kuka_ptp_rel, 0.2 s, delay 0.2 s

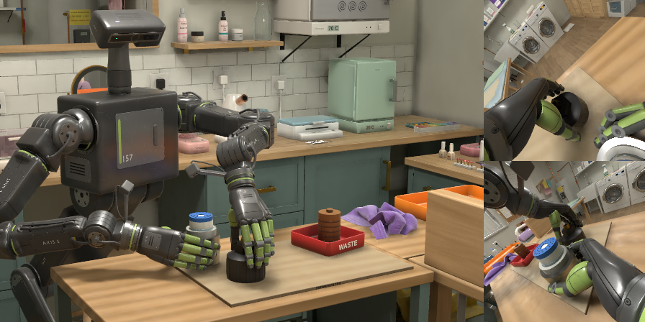R joints 3 51 -16 120 70 -26 53, 457 -147 46, 16 92 -37, 99 -14 8, 75, tips 22 5 125, 23 96 127, 6 93 125, -12 91 121, -28 93 108. L joints 89 -6 -90 56 66 -59 41, 591 -151 59, 0 -1 -100, -88 47 0, 96, tips 15 9 124, 21 -103 125, 4 -103 125, -12 -103 122, -28 -99 105. Torso joints 364. Base. Camera 1670 -1364 600, -65 73 -21, 75 67 0

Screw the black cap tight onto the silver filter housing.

R: GRIP(60.4)
L: PTP_REL {A1 -0.10, A2 0.06, A3 0.00, A4 -0.01, A5 -0.06, A6 0.07, A7 -0.05}
L: GRIP(88.2)
L: SET_thumb({thumb_x 0.0, thumb_y -7.9, thumb_z 1.0})
L: SET_index({index_x 0.0, index_y 5.8, index_z -0.1})
L: SET_middle({middle_x 0.1, middle_y 5.8, middle_z 0.0})
L: SET_ring({ring_x 0.1, ring_y 5.0, ring_z 0.0})
L: SET_little({little_x 0.8, little_y 9.1, little_z 5.2})
